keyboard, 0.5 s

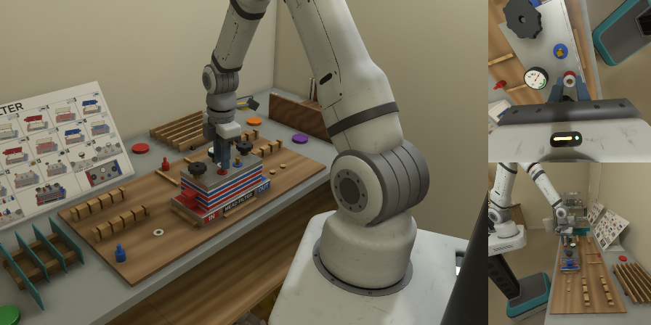R -50 550 942, 0 100 0, 53 0 -85, 24. Base. Camera 703, 1 50 86, 100 -1 0

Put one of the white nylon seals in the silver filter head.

> f11 x23
